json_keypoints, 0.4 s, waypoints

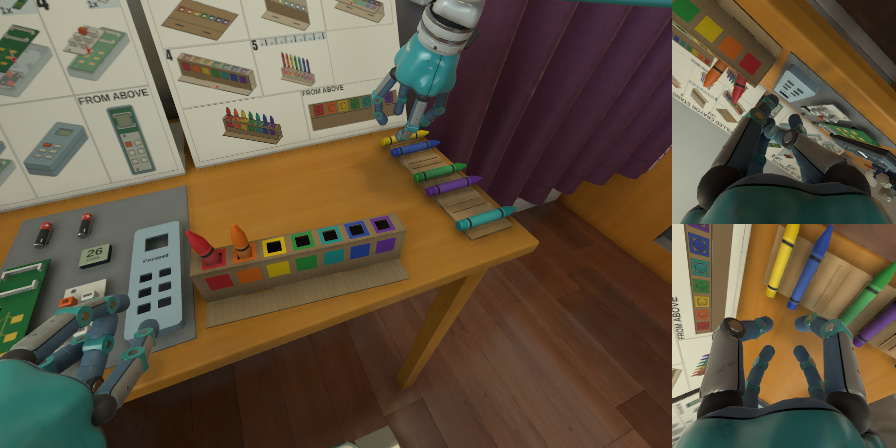R 525 -271 86, 31 8 -95, -89 36 -27, 37, tips 0 -25 124, 25 0 124, 0 26 123, -25 0 123. L 303 107 73, 81 -20 -56, -54 13 -83, 0, tips 0 -22 111, 18 0 130, 0 -25 130, -17 0 131. Base. Head -20 47. Camera 151 -27 315, 64 -23 -73, -34 -94 0
{"right": {"points": [487.6, -279.8, 199.5, 550.9, -281.0, 93.6, 499.6, -260.5, 78.2], "thumb": [0.0, -25.1, 123.5], "index": [24.9, 0.0, 123.6], "middle": [0.0, 25.7, 123.3], "ring": [-25.2, 0.0, 123.1]}, "left": {"points": [206.0, 131.3, 140.0, 297.4, 108.6, 64.9, 308.2, 106.0, 81.5], "thumb": [0.0, -21.6, 111.5], "index": [17.7, 0.0, 130.3], "middle": [0.0, -24.6, 130.0], "ring": [-17.4, 0.0, 130.7]}, "base": [0.0, 0.0, 0.000], "head": [-0.350, 0.819]}

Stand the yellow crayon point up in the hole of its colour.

{"right": {"points": [576.6, -352.9, 171.6, 600.5, -356.0, 50.5, 557.2, -318.4, 54.7], "index": [24.8, 0.0, 123.6], "middle": [0.0, 25.5, 123.0], "ring": [-24.4, 0.0, 123.0]}, "left": {"points": [206.3, 131.1, 140.2, 297.6, 108.4, 65.1, 308.4, 105.8, 81.7], "thumb": [0.0, -23.7, 109.5], "index": [18.2, 0.0, 130.6], "middle": [0.0, -21.4, 129.5], "ring": [-17.3, 0.0, 130.7]}}
